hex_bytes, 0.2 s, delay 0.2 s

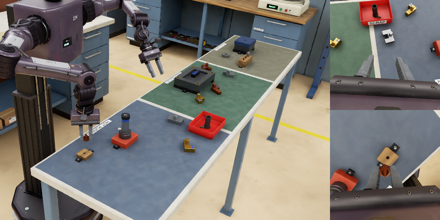R -252 871 1247, 1 100 0, -98 1 -21, 22. L 25 761 1689, 45 79 -42, -69 1 -72, 50. Base. Camera 964, 4 50 87, 100 -8 0

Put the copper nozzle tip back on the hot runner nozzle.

7E76FF71B7FF807395FFF8007F98058008008008AD800800800
